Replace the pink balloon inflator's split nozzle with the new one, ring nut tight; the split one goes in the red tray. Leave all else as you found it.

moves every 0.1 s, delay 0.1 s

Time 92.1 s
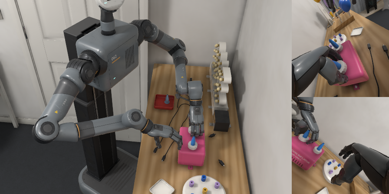C541 R527765470532594487594467495075t516501623i528592624m506592625r483592621e404719446 L562792516500600501478499598051t517487623i527420625m506419624r484419621e545740628

L500500499500447499500
L500500500500447498500
L500501500501446498500
L501501500501446499500
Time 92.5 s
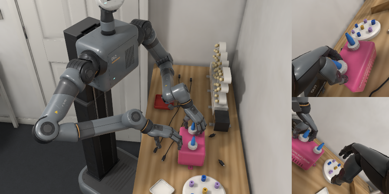C541 R527765470532594487594467494075t516501623i528592624m506592625r483592621e404719446 L562792516499600500415500553051t517487623i527420625m506419624r484419621e528757620

L500500500501447499500
L500500499501447499500t500497500i500503500m500502500r500503500e480509445
L500500499502447499500t500491500i499508500m500508500r501509500
L501499500502451499500t500497500i500502500m500501500r501506500
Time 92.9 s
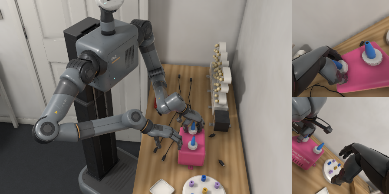C541 R527765469532594487594467494075t516501623i528592624m506592625r483592621e404719446 L562792516500600499403499475049t517486623i526421625m506420624r484420621e516764599

L499500500501469500500t500486498i499507498m500503499r500505500
Lt500501500i500501500m500503500r500503500
Li500501500r500504500
L500500501500504499500i500499501m500504501
